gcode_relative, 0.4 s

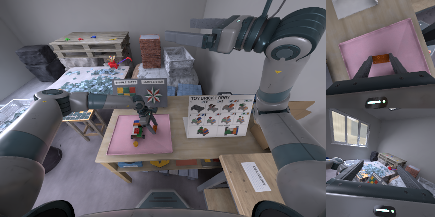R 553 -61 630, 64 76 -7, 77 -64 9, 128. L 559 60 42, -5 -32 -95, -99 15 0, 63. Head 0 47. Camera 136 0 712, 68 0 -74, 0 -100 0

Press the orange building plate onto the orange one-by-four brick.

T2 G91 G1 X5.5 Y11.8 Z43.5 A0.1 B-0.1 C25.2 S52.8
